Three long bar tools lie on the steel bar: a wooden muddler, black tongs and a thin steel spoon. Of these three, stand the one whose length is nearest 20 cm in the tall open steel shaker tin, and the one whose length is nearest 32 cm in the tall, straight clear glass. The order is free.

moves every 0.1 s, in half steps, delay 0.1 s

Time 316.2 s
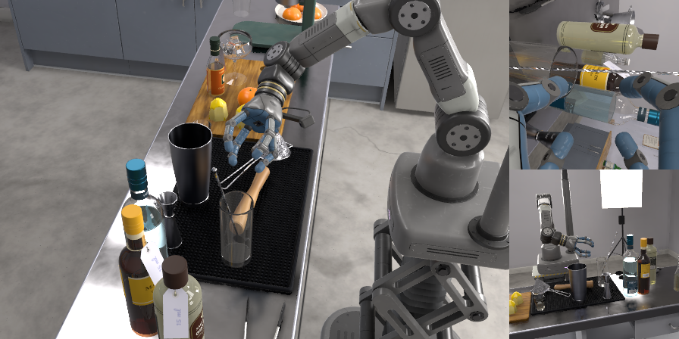C540 R500675467467542415424436497059t500463623i536500623m500536623r464500623e576615503

R518522574555500481500
R515526573554500479500
R515532571554500479500
R514538567554498479500
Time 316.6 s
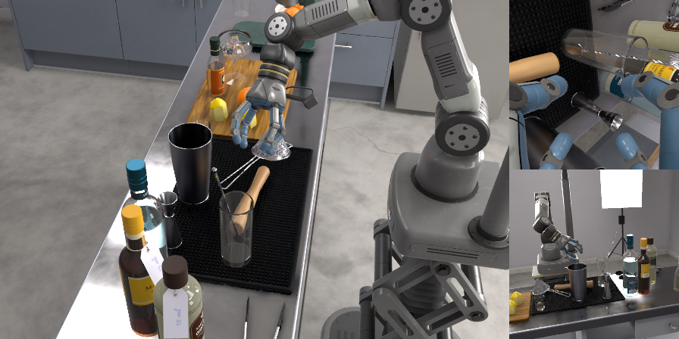C540 R504681483476574438416452475060t500463623i537500623m500537623r464500623e580613503

R512542561555498481500
R511546557553498482500
R510546545547498483500
R507544535541500485500
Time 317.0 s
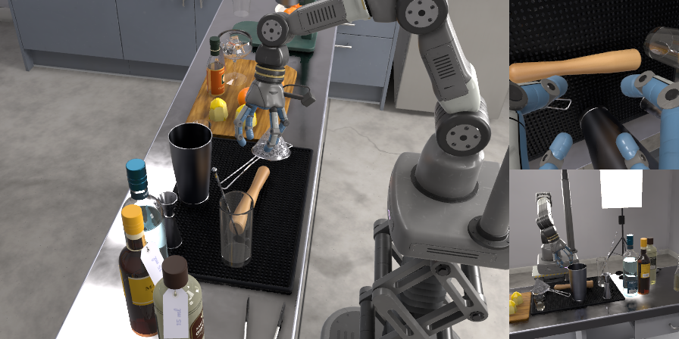C540 R507691498489595471412478459060t500463623i537500623m500537623r464500623e577614502

R506532521530500488500
R503520512519500493500
R503510505510500497500
hold
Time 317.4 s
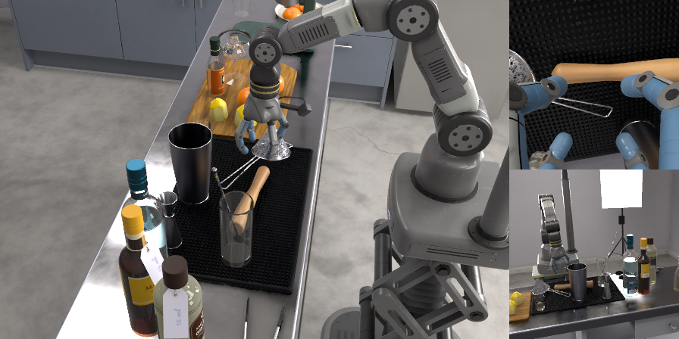C540 R508698503498600494411496455060t500463623i537500623m500537623r464500623e573616500

hold
hold
R502508501
R502522501
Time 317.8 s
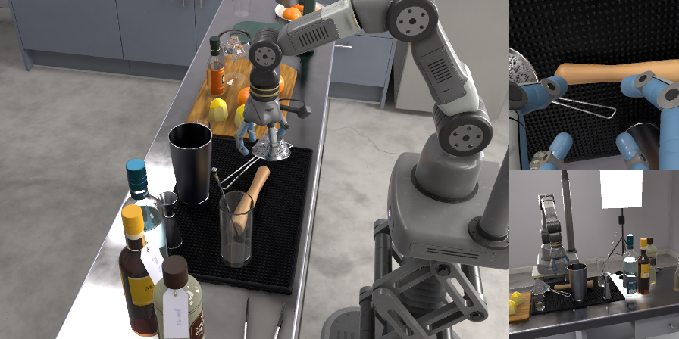C540 R508699503498600495411496455060t500463623i537500623m500537623r464500623e573616500

R503540503
R503554503
R501560502
R501558502
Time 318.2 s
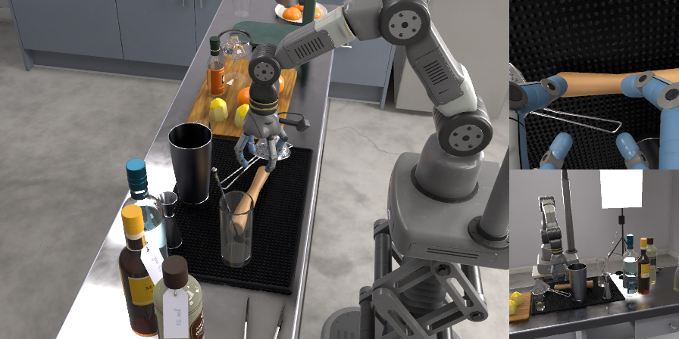C540 R508709504499600495411497455060t500463623i537500623m500537623r464500623e570618500

R502550501
R503542503t500504500i496500500m500496500r504500500
R504528507t500507499i490500498m500490498r509500498
R505516509t500503500i496500500m500497500r503500500
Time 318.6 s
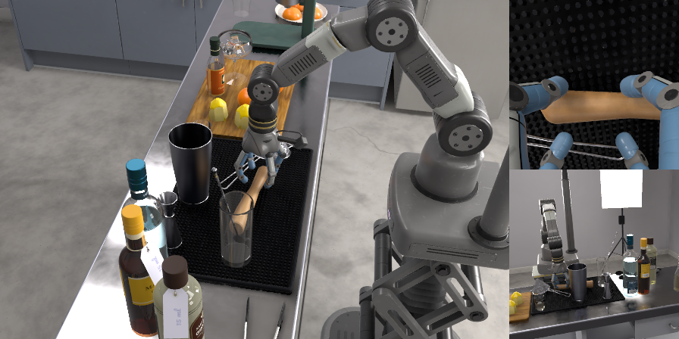C540 R508720504499600495411497455057t500465623i535500623m500535623r465500623e565622501

R507508512t500508498i488500497m500488497r512500497
R508504514t500499501i502500501m500502501r498500501
R506500513t500498501
R505500509t500496501r494500502
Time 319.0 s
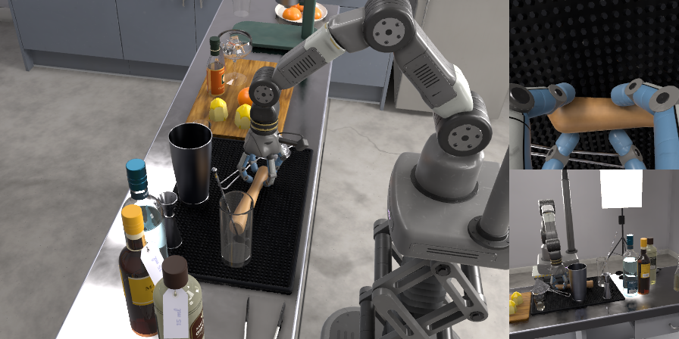C540 R509722506498600495411496455046t500469623i529500623m500529622r471500622e564623502

Rt500499500
R502498501i501500500m500501500r498500500
Rt500506500i494500500m500494500r505500500
Rm500494500
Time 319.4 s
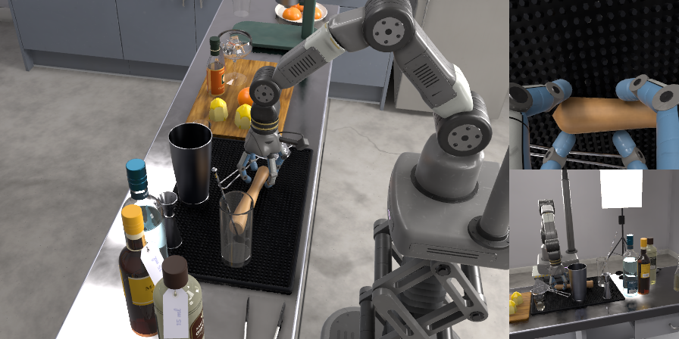C540 R509722507498600495411496455051t500468623i532500623m500532623r468500623e564623502

Rt500506500i494500500r505500500
Rt500501500i494500500m500494500r506500500
Ri494500500m500494500r501500500
Ri499500499m500497499
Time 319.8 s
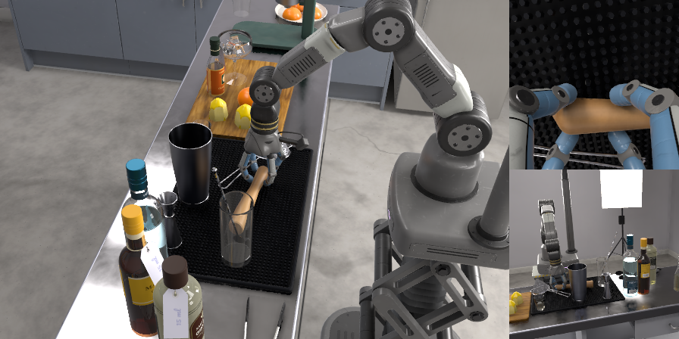C540 R509722507498600495411496455040t500472624i526500624m500526624r472500624e564623502

Rt500513495i485500493m500486493r517500493
Rt500524489i471500483m500472484r531500483
Rt500529484i463500475m500464476r539500475
Rt500522489i470500483m500472484r531500483
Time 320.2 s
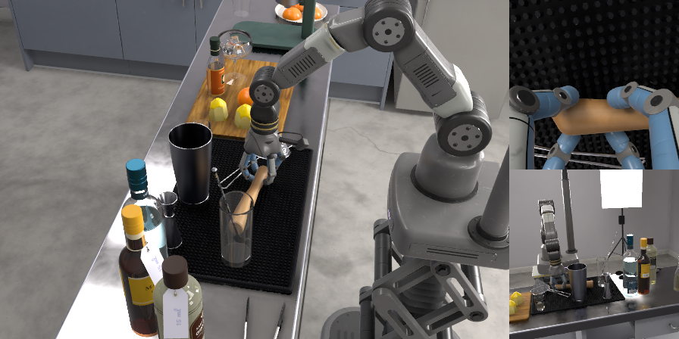C540 R509722507498600495411496455035t500474623i523500622m500523622r474500623e564623502

Rt500520491i474500486m500475487r527500486
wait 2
R502494501
R502488501502500499500
R502474501506498500500
R502458499513492503500
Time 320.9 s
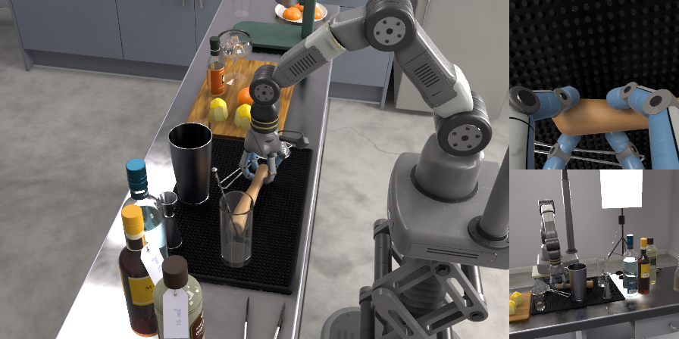C540 R509721507499600496411497455034t500475623i523500622m500523622r475500622e565622502

R501436498522486504500
R498416494532480504500t500521490i472499485m500473486r529499485
R494402493539476506500t500524488i469499482m500470483r532499482
R491396490543474507500t500526486i466499478m500467479r535499478
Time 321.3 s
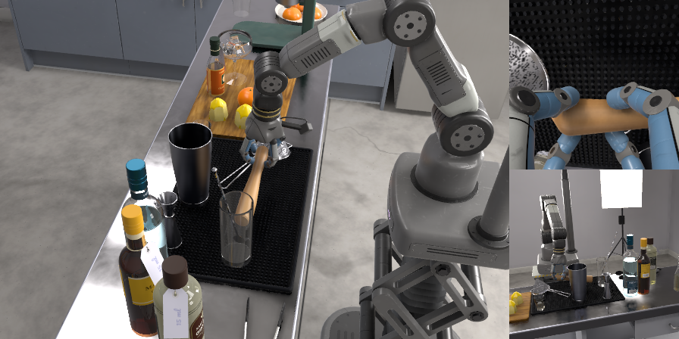C540 R508706507495599515417504444034t500475623i523500622m500522622r475500622e571617498

R488392487544472509500t500527485i465499476m500466478r537499477
R483388484544472509500i465499476r536499477
R481390482544474509500i465499476r536499477
R476390480544474511500
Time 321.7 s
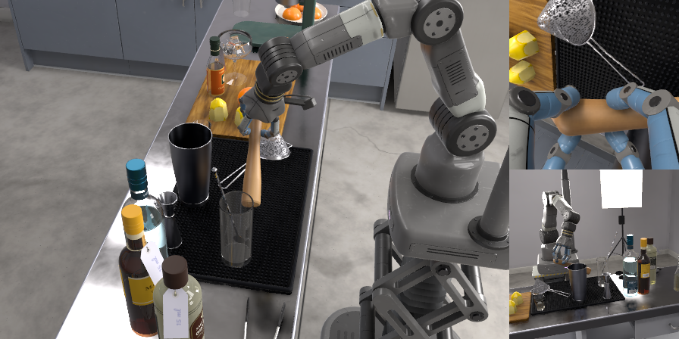C540 R504682504482588544430520432034t500475622i522500622m500522622r475500622e579613491

R471390477544474511500
R469392475542476511500
R464396474542476511500
R458400474543476513500
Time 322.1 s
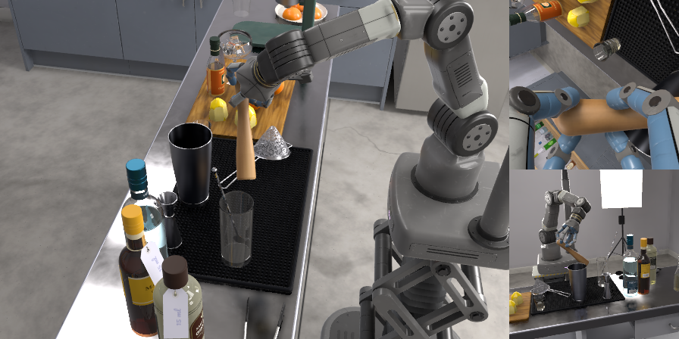C540 R497658499465567565441538429033t500475622i522500622m500522622r475500622e581612486

R453406473543476513500
R448414475545476515500
R443432482547478514500
R443452488547478514500i465499476r536499477
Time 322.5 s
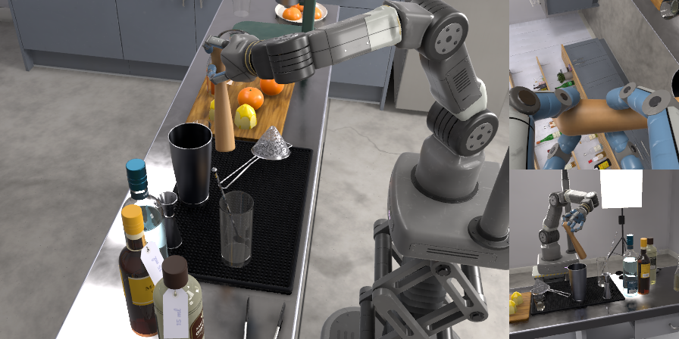C540 R487640493449543574448553433033t500475622i522500622m500522622r475500622e578615481

R447474494543480513500i465499476r536499477
R454492500537482513500i465499476r536499477
R469504506527486509500i465499476r536499477
R484508509518492506500i465499476r536499477
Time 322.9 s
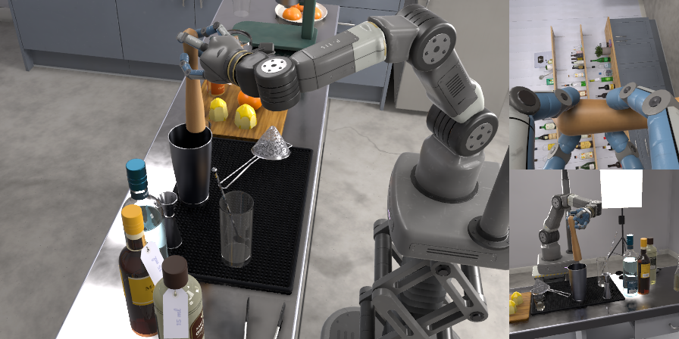C540 R473634491434512574451569446033t500475622i522500622m500522622r475500622e573618479

R494504508i465499476r536499477
R501500504i465499476r536498477
Ri465498476r536498477
Ri465498476r536498477
Ri465498476r536498477
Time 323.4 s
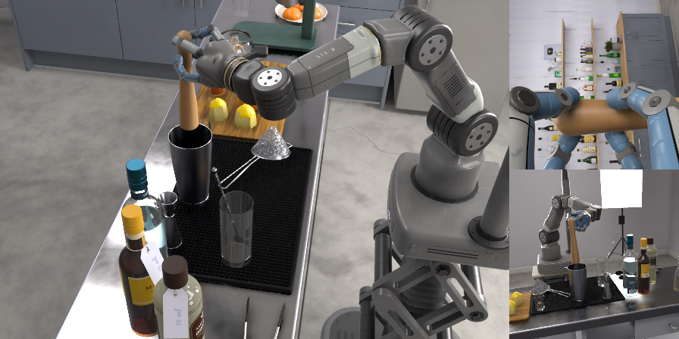C540 R472635492432507573452571449033t500475622i522500622m500522622r475500622e572619479

Ri465498476r536498477
Ri465498476r536498477
Ri465498476r536498477
Ri465498476r536498477
Ri465498476r536498477
Ri465498476r536498477
Ri465498476m499466478r536498477
R503500503i465498476m499466478r536498477
R503506503i465498476m499466478r536498477
R502520506498500499500i465498476m499466478r536498477
R498536507495500497500i465498476m499466478r536498477
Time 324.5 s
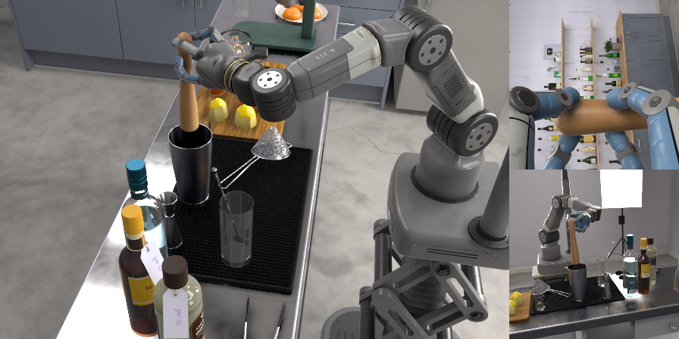C540 R472636492432507573452571448033t500475622i522500622m500522622r475500622e572619479

R496552509495500495500i465498476m499466478r536498477
R494564510494500493500i465498476m499466478r536498477
R494570510494500493500i465498476m499466478r536498477
R495574512492500494500i465498476m499466478r536498477
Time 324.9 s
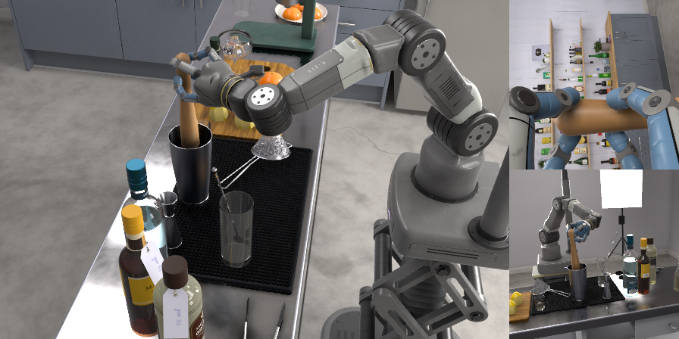C540 R470649494433513573455571446033t500475622i522500622m500522622r475500622e570621479

R495574512492498494500i465498476m499466478r536498477
R494572510492498494500i465498476m499466478r536498477
R494566510492500494500i465498476m499466478r536498477
R496554509495500495500i465498476m499466478r536498477
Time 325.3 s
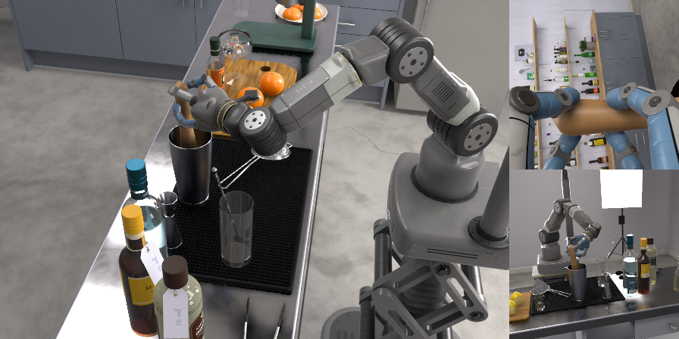C540 R469664496433519572458570442033t500475622i522500622m500522622r475500622e565624478

R498538507497500497500i465498476m499466478r536498477
R499524504497500497500i465498476m499466478r536498477
R501510504i465498476m499466478r536498477
Ri465498476m499466478r536498477
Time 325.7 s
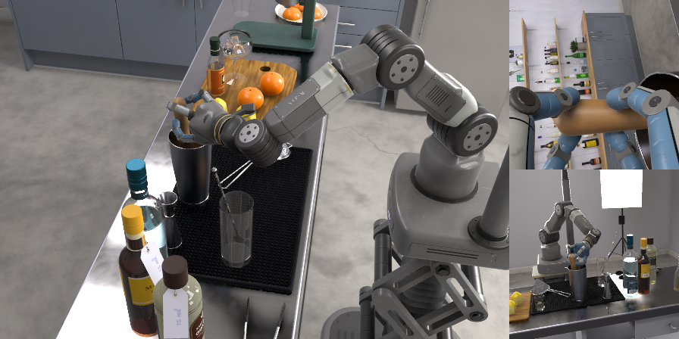C540 R467674497434523571460569440033t500475622i522500622m500522622r475500622e562628478

Ri465498476m499466478r536497477
Ri465497476m499466478r536497477
Ri465497476m499466478r536497477
R502500501i465497476m499466478r536497477
R502504501i465497476m499466478r536497477
R502506501i465497476m499466478r536497477
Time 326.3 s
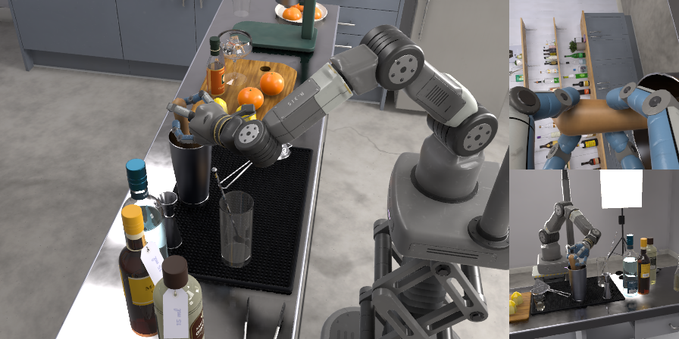C540 R467675497434524571460569440033t500475622i522500622m500522622r475500622e562628478

R503508503i465497476m499466478r536497477
R503508503i465497476m499466478r536497477
R502508501i465497476m499466478r536497477
R502508501i465497476m499466478r536497477
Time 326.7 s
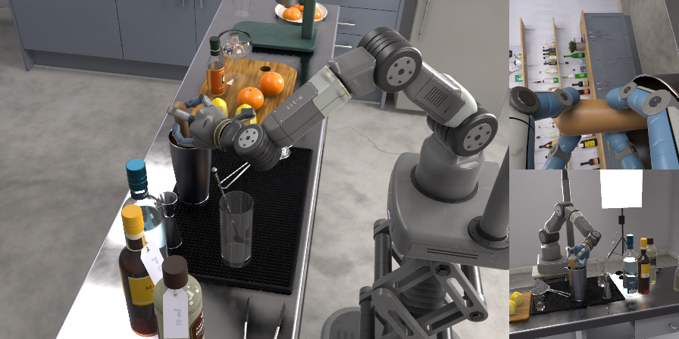C540 R467677497434524571460569440033t500475622i522500622m500522622r475500622e561629478

R502506501498500499500i465497476m499466478r536497477
R502496501500500500500i465497476m499466478r536497477
Ri465497476m499466478r536497477
R502496501i465497476m499466478r536497477
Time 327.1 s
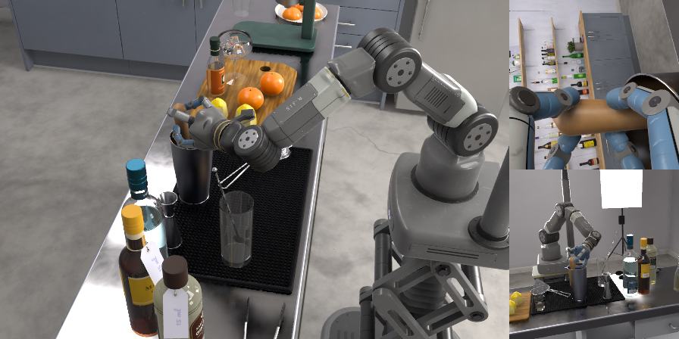C540 R467678497434524571460569439033t500475622i522500622m500522622r475500622e561629478

Ri465497476m499466478r536497477
R505496503i465497476m499466478r536497477
Ri465497476m499466478r536497477
R502496501498500501500t500516493i478498489m499479490r522498490
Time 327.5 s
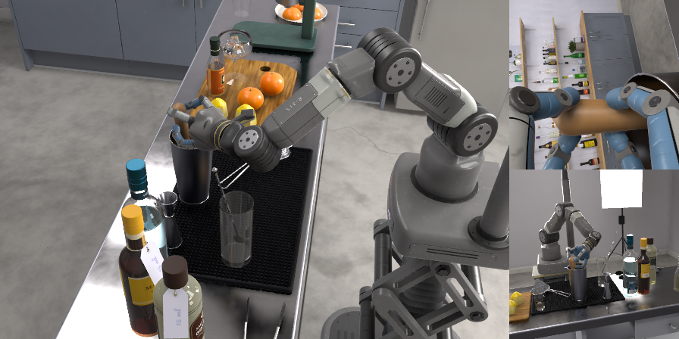C540 R467677497434524571460569440033t500475622i522500622m500522622r475500622e561629478

R502496501t500502500i498500500m500498500r502500500
R504494501t500498500i502500500m500502500r498500500
R505492503t500496500i503500500m500503500r497500500
R503490503t500494499i508500499m500507499r495500499
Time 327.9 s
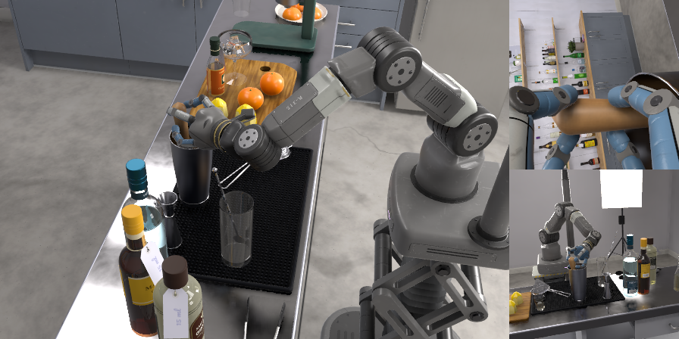C540 R467677497434524571460569439038t500473623i525500623m500525623r472500623e561629478

R503492503t500494500i509500500m500508500r494500500
R504494501t500495500i511500500m500510500r494500500
R506494498i509500500
R509490494i508500499m500506500r498500500
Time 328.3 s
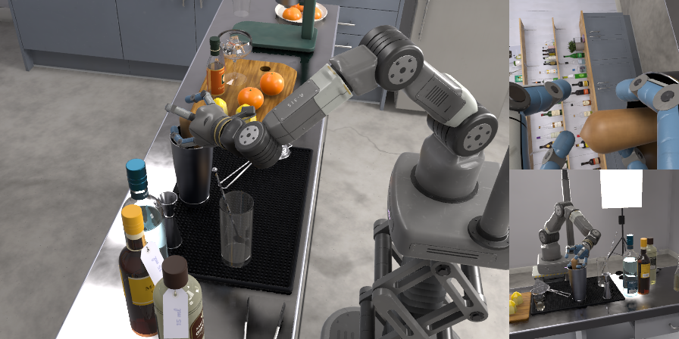C540 R468676497434524571460569439053t500466623i534500623m500533623r466500623e562628478

R515484488
R525474479500500500500t500498500i502500500r498500500
R535466468i499500500
R541460460t500488500i508500501m500510500r488500500
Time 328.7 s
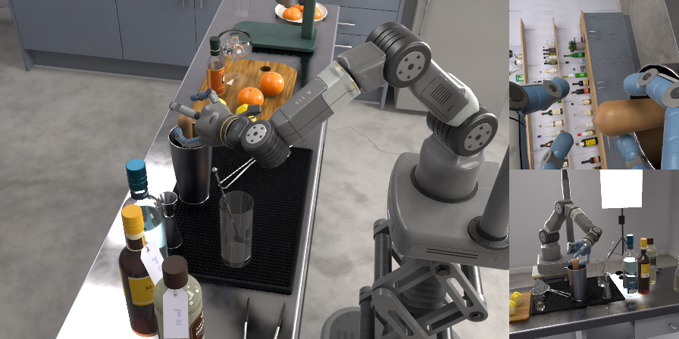C540 R470673494434524571460569439059t500465623i539500622m500537623r465500623e564626477

R546454457t500477500i520500500m500522500r477500500
R546454457t500468500i531500500m500532500r467500500
R542456462t500475501i526500500m500526500r473500500
R533462470t500487500r484500499
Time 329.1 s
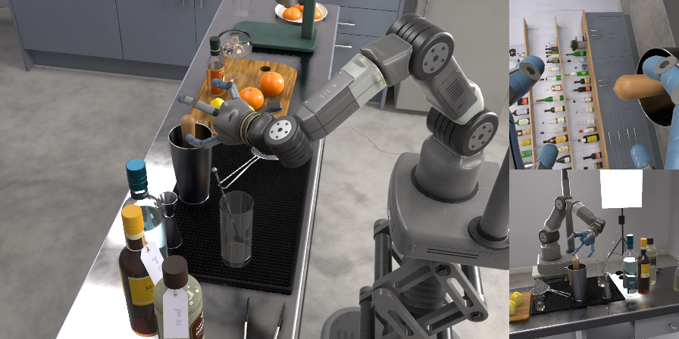C540 R480663483433524571460569439113t500436624i563500624m500563624r438500624e572621475

R523474479t500495499
R513484488
hold
hold
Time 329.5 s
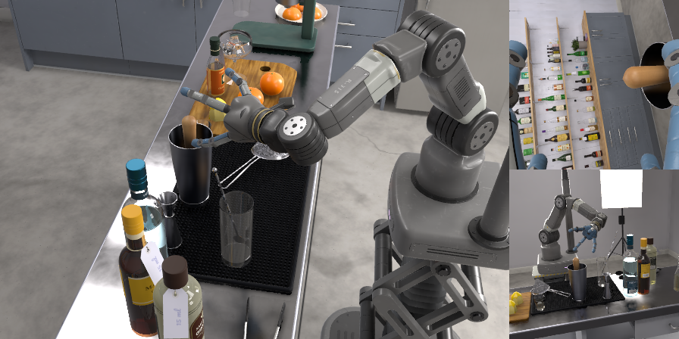C540 R484658479434524571460569439126t500428623i573500623m500572623r427500623e576619474

R503498503
hold
hold
hold
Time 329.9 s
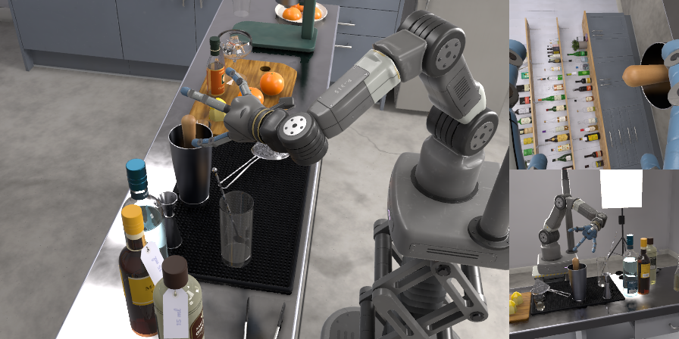C540 R484658479434524571460569439126t500427623i573500623m500572623r427500623e576619474

hold
hold
hold
hold
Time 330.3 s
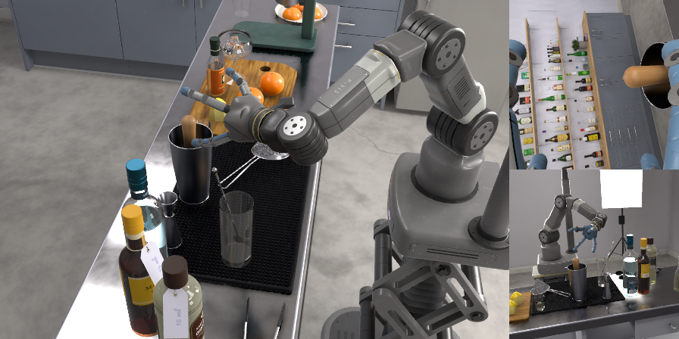C540 R484658479434524571460569439126t500427623i573500623m500572623r427500623e576619474

hold
hold
hold
hold
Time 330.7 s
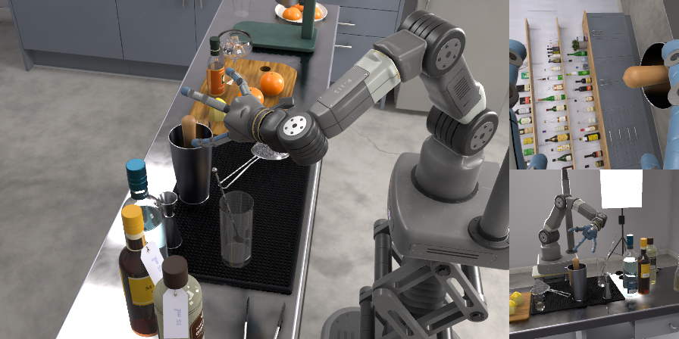C540 R484658479434524571460569439126t500427623i573500623m500572623r427500623e576619474

hold
hold
